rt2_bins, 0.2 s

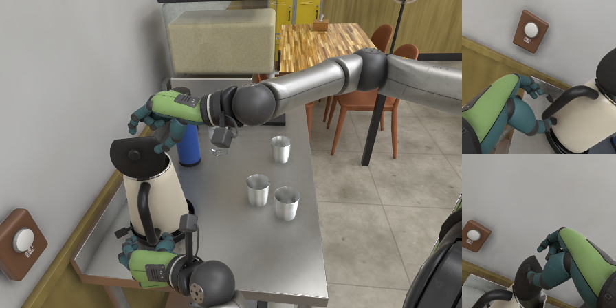R 584 256 1197, 53 40 -75, 60 44 67, 28, tips 15 17 124, 15 76 126, 6 44 74, -10 40 66, -21 39 59. L 543 323 985, 81 -40 -43, -45 -90 -1, 52, tips 15 -13 125, 24 -80 126, 6 -80 126, -10 -40 66, -21 -39 60. Camera 85 456 1515, 63 -51 -58, -66 -75 -5

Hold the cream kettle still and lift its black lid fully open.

1 128 128 128 128 128 128 180 128 128 128 128 128 128 128 128 128 128 128 128 128 128 128 128 128 128 128 128 128 117 128 128 128 128 128 128 128 128 128 128 128 128 128 128 128
